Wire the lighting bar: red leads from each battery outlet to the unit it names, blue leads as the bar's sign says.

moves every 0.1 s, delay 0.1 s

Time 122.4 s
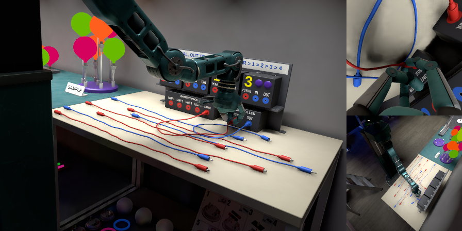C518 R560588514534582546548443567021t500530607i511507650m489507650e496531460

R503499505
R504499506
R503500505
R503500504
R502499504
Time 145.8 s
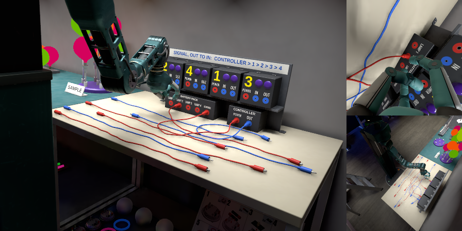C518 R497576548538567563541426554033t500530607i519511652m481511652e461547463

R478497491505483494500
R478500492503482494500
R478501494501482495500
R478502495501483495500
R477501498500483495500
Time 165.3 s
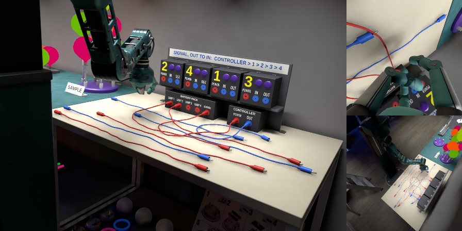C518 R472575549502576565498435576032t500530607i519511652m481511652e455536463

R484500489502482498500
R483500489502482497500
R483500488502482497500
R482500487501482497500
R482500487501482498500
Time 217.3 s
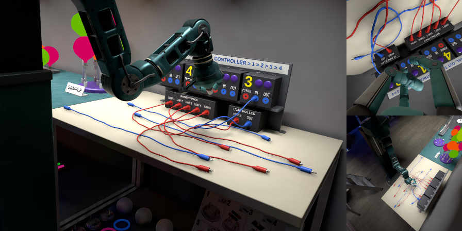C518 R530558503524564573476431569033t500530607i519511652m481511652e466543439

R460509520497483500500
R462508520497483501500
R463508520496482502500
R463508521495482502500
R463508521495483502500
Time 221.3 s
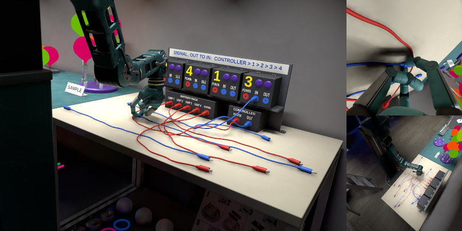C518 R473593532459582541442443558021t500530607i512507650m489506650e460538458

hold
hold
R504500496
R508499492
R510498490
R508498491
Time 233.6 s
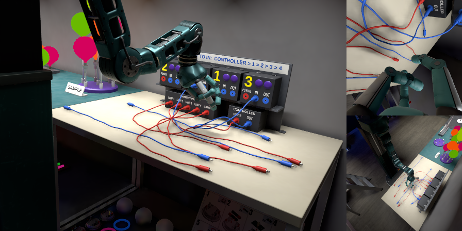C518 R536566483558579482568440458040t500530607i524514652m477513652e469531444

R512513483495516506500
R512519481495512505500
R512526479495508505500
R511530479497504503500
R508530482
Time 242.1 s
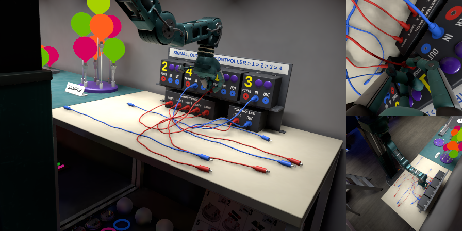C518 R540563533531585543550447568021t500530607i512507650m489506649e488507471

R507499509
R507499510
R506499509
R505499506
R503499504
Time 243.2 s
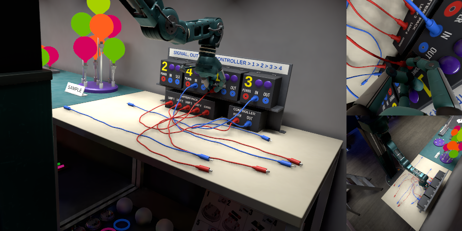C518 R542563535531584544550446568021t500530607i512507650m489506649e489506472

hold
hold
Ri494497495m506497495
Ri512507498m488507498
hold
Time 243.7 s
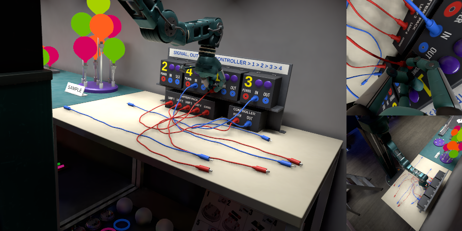C518 R542562535532584544550446568022t500530607i513507648m488507648e489506472

Ri512507497m488507497
Ri504502503m494503503
Ri498499505m500500505
Ri495497505m504498505
hold
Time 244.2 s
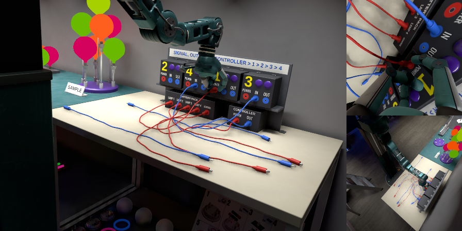C518 R542563534532584544550446568037t500530607i522512652m478513651e489507472

R500500500m503498501
hold
hold
Ri500500501
hold
R498496497502500498500
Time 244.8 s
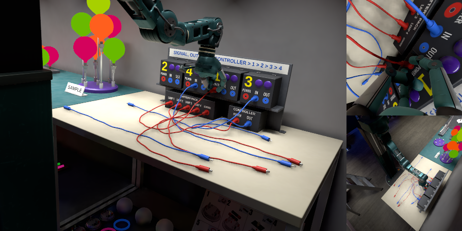C518 R542563534532584544550446568032t500530607i519511652m481511652e489507472

R494488492506500494500
R491483483510500491500
R489482476513500489500
R490486468513503488500
R492492460512508490500
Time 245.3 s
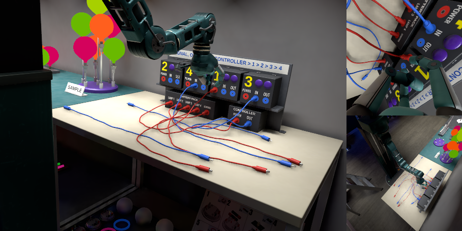C518 R538555527543571556541430558032t500530607i519511653m481511652e476523456

R498498454510513494500
R504503451508516497500
R512506452505517499500
R520509454503517500500
R528510457500516502500
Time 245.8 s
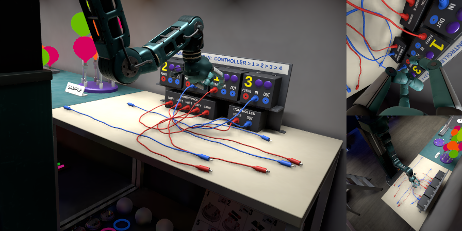C518 R540555502562559551547419536032t500530607i519511653m481511652e466533439

R534510460498515503500
R538510463497514505500
R539511465496515508500
R540510466495515510500
R540509467494515511500
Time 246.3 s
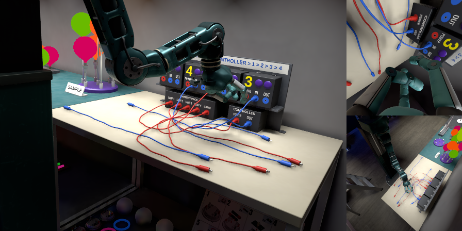C518 R558561481567567530563426524032t500530607i519511653m481511652e477529439

R539509468495515511500
R539509468495515512500
R539510467496515510500
R538512467498514506500
R534516467499512503500
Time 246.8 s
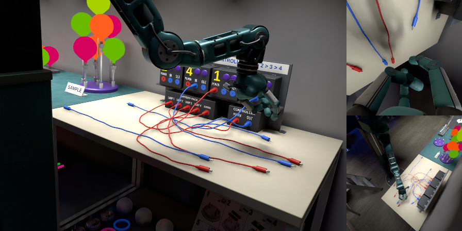C518 R579567462558581508581441510032t500530607i519511653m481511652e499516439

R529518470499507501500
R521519476500503500500
R513517483
R507511490
R502505496
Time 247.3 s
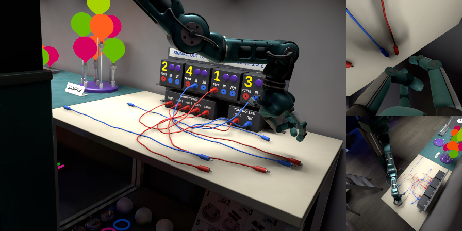C518 R591576449557582502582443502032t500530607i519511653m481511652e509508435

hold
hold
hold
R500502500
R500509500e500508501
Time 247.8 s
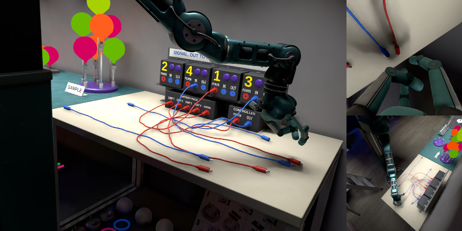C518 R591577448557582502582443502032t500530607i519511653m481511652e509507435

R500516500e500517500
R500521500e500522500
R501519501e500522500
R500514500e500516500
Re500507500
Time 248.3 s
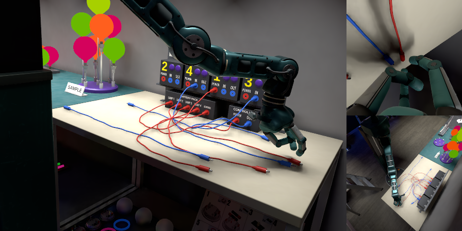C518 R591586448557582502582443502032t500530607i519511653m481511652e509517435

hold
hold
hold
hold
Ri505503500m495503501
hold
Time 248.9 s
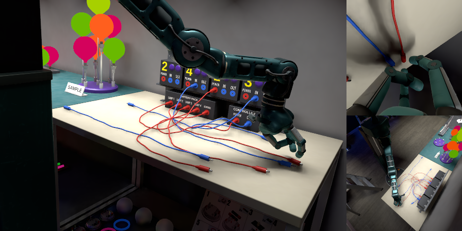C518 R591586448557582502582443502033t500530607i520511653m480511652e509517435

Rm496502500
hold
hold
hold
hold
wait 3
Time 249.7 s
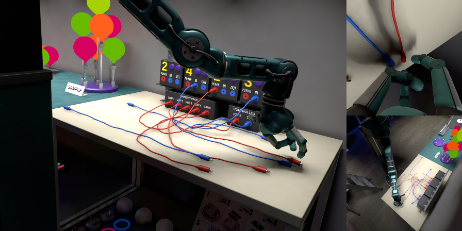C518 R591586448557582502582443502040t500530607i524514653m477514652e509517435

R500508501
R500516501500501500500
R501518501
R501514500500501500500
R500507500
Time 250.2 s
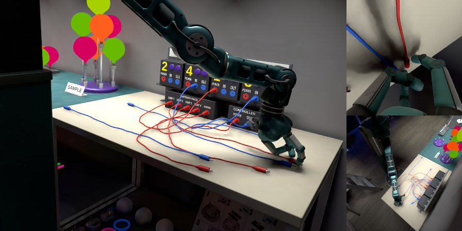C518 R591593448557582501582443501040t500530607i524514653m477514652e512514436

hold
hold
hold
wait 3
R500499500
hold
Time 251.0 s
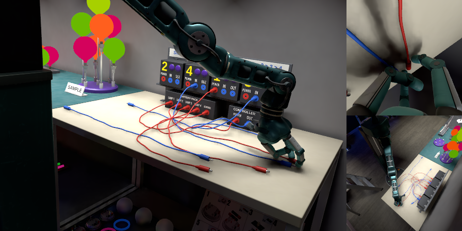C518 R591593448557582501582443501040t500530607i524514653m477514652e512513436

hold
Ri492495500m509495500
Ri488493500m511493500
hold
Ri490494498m510494499
R499501500499500500500i488493496m511494498
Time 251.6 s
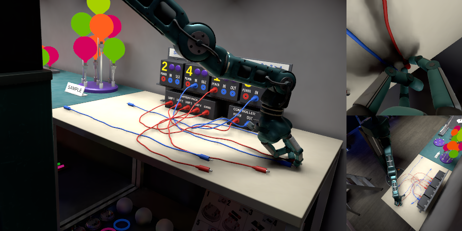C518 R591593448557582501582443501027t500530607i515509654m485509653e512513436

Ri487492495m512493497
Ri487493494m512493495
Ri487493493m512493493
Ri488493491m511494492
Ri489494491m509495493
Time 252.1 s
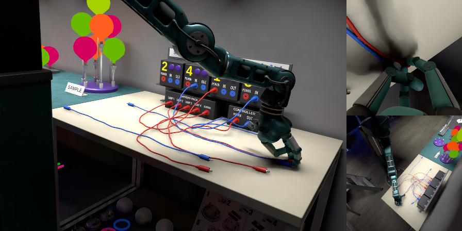C518 R591592448558582500582442502022t500530607i512507654m487507654e511514436

Rm508495493
Ri491495493m509495492
hold
hold
hold
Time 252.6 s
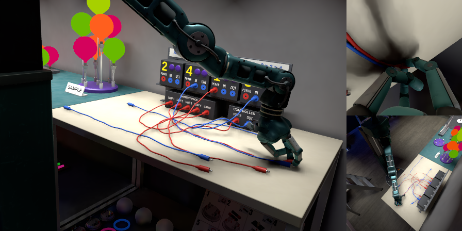C518 R591593448557582500582443502022t500530607i510506649m485508651e512514436

Ri510506499m496503500
Ri512507498m493504500
Ri512507497m490506500
Ri510506500m495503501
Ri502501504m501500501
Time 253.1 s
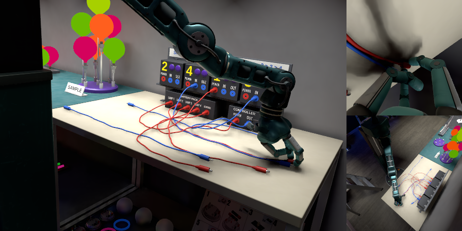C518 R591593448557582501582443502036t500530607i521512646m478513651e512514436

Ri497499505m504498501
Ri495497504
hold
hold
hold
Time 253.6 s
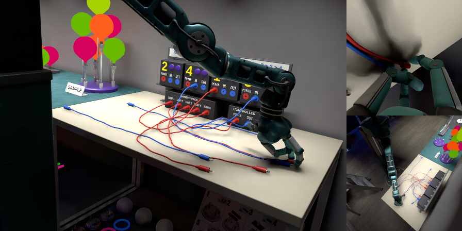C518 R591593448557582501582443502033t500530607i519511652m481511652e512514436

Ri483490496m517490496
Ri477487488m523487488
Ri477487486m523487486
Ri477487483m523487483
Ri477487483
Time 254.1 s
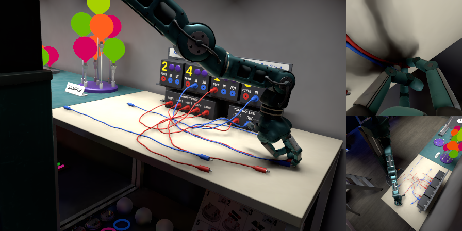C518 R591593448557582501582443502021t500530607i511506650m488507651e512514436

Ri477487483
hold
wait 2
R500485500
R499468501
R492459506500499500500
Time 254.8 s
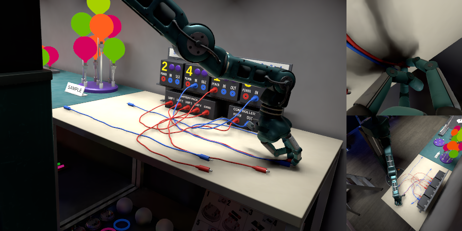C518 R591589448557582501582443502021t500530607i511506650m488507651e509517436

R482460512500497499500
R470471520501495497500
R461483526502493494500
R456490529503491490500
R455492529504491487500
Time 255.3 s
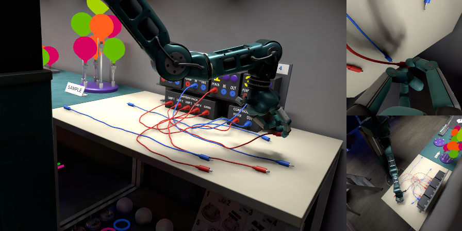C518 R578573458562578507578438507021t500530607i511506650m488507651e491532437

R455494529505491487500
R456494529506491488500
R457493529506490489500
R457493529506490490500
R458493529507491492500
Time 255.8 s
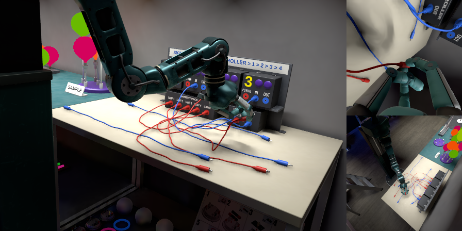C518 R555569474575561525560421513021t500530607i511506650m488507651e465543433

R458493529507491493500
R457493529507491494500
R457493528507491495500
R458493528507490496500
R459493528507490497500
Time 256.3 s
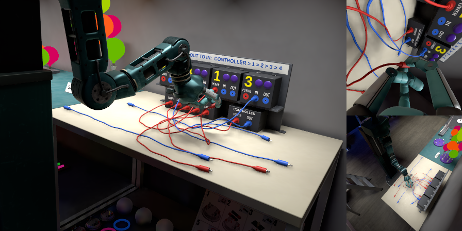C518 R532565491576548544548413511021t500530607i511506650m488507651e450546427

R458492529507490499500
R458492530506490500500
R459492530505490501500
R461492532504489502500
R463493535503489502500
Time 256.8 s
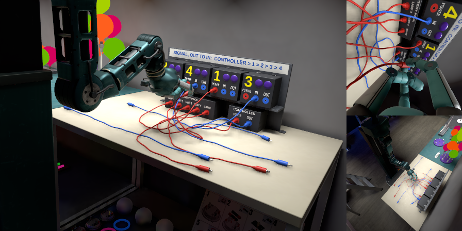C518 R510560508567541561545411510021t500530607i511506650m488507651e446546424

R465494537501489502500
R468495540499490503500
R470495542498490503500
R473496544495490503500
R475496545493490502500
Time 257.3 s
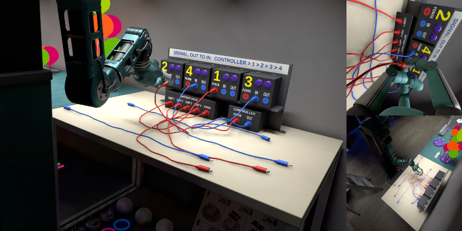C518 R493557529553544572546413519021t500530607i511506650m488507651e451545438

R477496547491490502500
R478497547489490502500
R483499546487491502500
R488503544485491501500
R496508539483494502500
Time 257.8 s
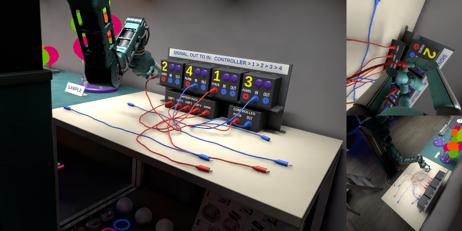C518 R482557554539560570544421543021t500530607i511506650m488507651e455534466

R504512532483497503500
R507511522484499503500
R506508513485500503500
R505505507488500502500
R504504505492499502500
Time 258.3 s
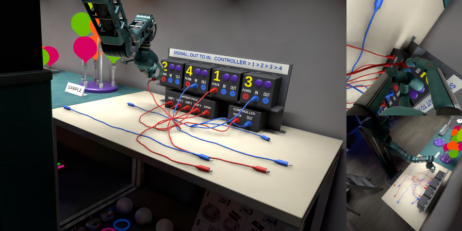C518 R484562567533580551545440566021t500530607i511506650m488507651e459516487

hold
hold
hold
R500500500
hold
hold
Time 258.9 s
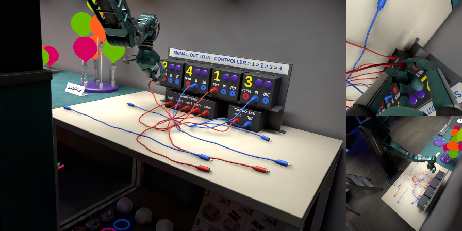C518 R484563568531583547546444569021t500530607i511506650m488507651e460513489

R506499507
R511498513499501500500
R510497512
R505499507500500500500
R502500503
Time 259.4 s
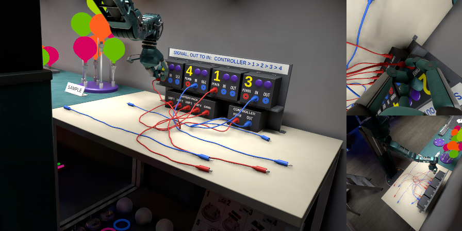C518 R488563572531583546546444569021t500530607i511506650m488507651e463506493

R502499503
R502499503
R502500503
R502500502
hold
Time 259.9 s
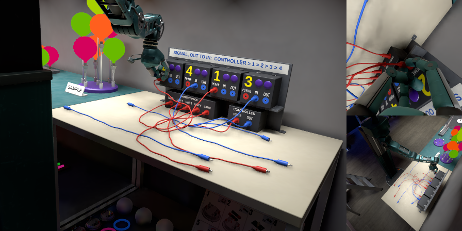C518 R489563573531583546546444569021t500530607i511506650m488507651e463504494

hold
hold
hold
R502500504
R504500506
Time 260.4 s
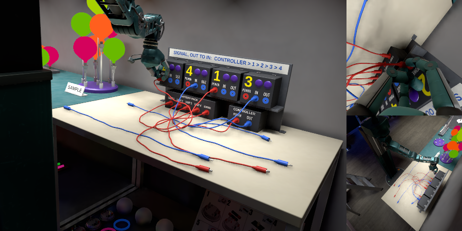C518 R489563573531583546546444569021t500530607i511506650m488507651e463503495

R505500507
R506500508
R505500508
hold
R504500506
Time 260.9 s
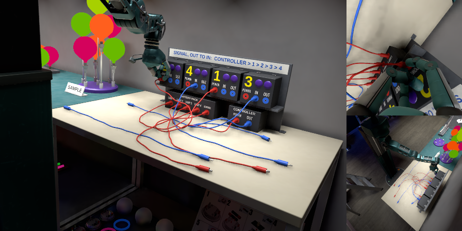C518 R490563574531583546546445569021t500530607i511506650m488507651e464499497

hold
hold
hold
R502500504
R501500501
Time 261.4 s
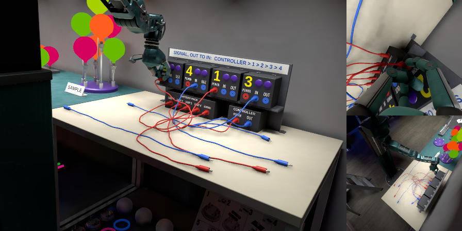C518 R490563574531583546546444569021t500530607i511506650m488507651e464499497

hold
R501500501
hold
hold
Ri509505498m490506500
Ri512507498m488507498
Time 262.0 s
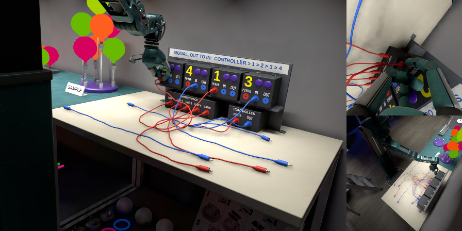C518 R490563574531583546546444569022t500530607i511506649m487507650e464501496

Ri512507498m488507498
Ri512507500m485508500
Ri503502501m483510503
Ri498499502m485509507
Rm494503506
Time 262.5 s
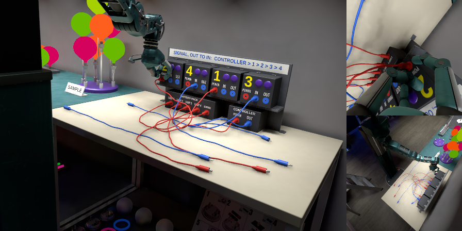C518 R489563574531583546546444569039t500530607i524514648m478513648e464502496

Rm503498504
Ri498499500m508495503
Rm510494502
Rm506496502
Rm500500501
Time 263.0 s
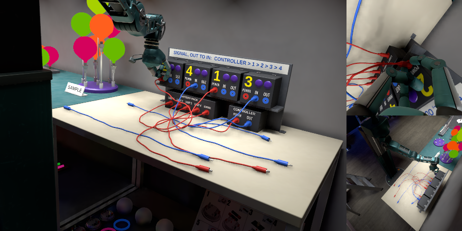C518 R490562574532583546546444569028t500530607i520511649m487507652e464501496

R500499501m494504500
R497493497502500500500i501501501m488507498
R493486491505500499500m488507498
R491483485508500498500m488507497
R491485480511501498500i499499502m499501500
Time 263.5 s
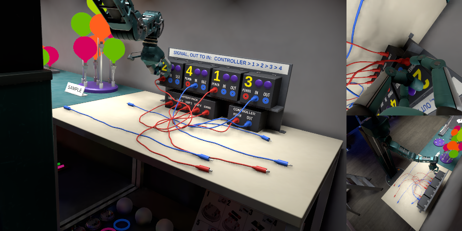C518 R488557571533579552545439565038t500530607i521512650m476514650e462512489

R495492485509501498500m504498502
R498498494504500499500i498499502m506496503
hold
hold
hold
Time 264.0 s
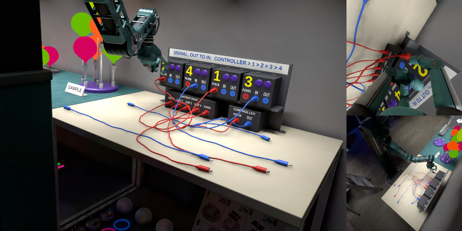C518 R486555568534574558544433559033t500530607i519511652m480511652e460519483

hold
R499498498505500499500
R498496496509501499500
R496496483511503499500
R495496469512506499500
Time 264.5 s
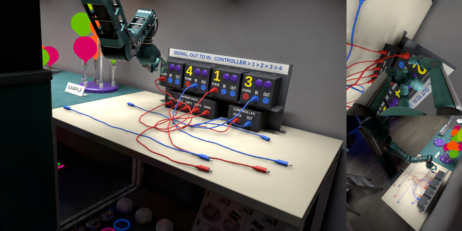C518 R485554565536567565545427551033t500530607i519511652m481511652e458526477

R495500458512509501500
R498502456512512502500
R503504456511514503500
R508504458510514504500
R514505457509514504500
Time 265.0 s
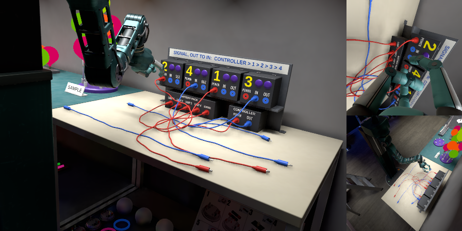C518 R485554543549555568555420524033t500530607i519511652m481511652e453541452

R521506455508515503500
R525507456506515501500
R528507458504514501500
R530507459503514501500
R531507460502514501500
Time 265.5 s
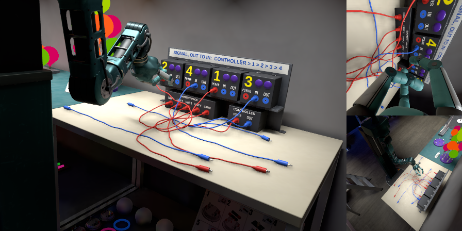C518 R499557519564550559562421501033t500530607i519511652m481511652e450546432

R532507460501515501500
R532506460500516501500
R532506460500516501500
R531506461499515500500
R532507461499515501500
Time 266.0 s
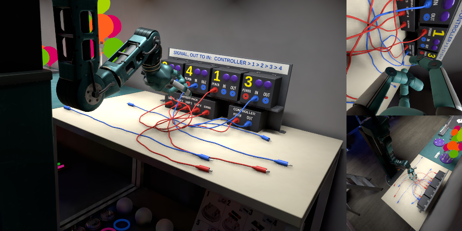C518 R515561497576551540561422483033t500530607i519511652m481511652e446546423

R532506461498516501500
R532506461497516501500
R532506461497515502500
R532506461497515503500
R533506460497515503500
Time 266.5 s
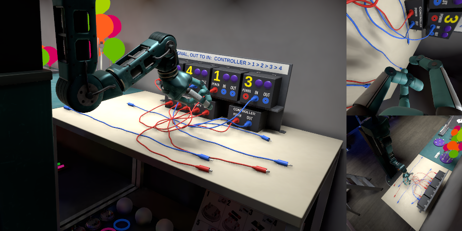C518 R532564474582555515557424470033t500530607i519511652m481511652e447546424

R533506461497515504500
R533506461496516504500
R533505461496516505500
R532506462497515506500
R530509464497515508500
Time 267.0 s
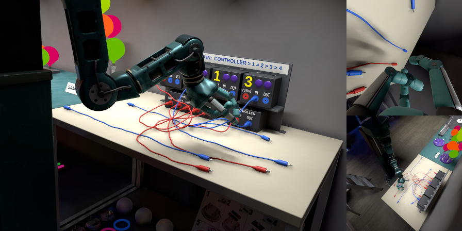C518 R549568452577562490554427458033t500530607i519511652m481511652e458545428

R528514467496514510500
R525521470495509513500
R520528474494504515500
R515528480494501514500
R509525486495500513500
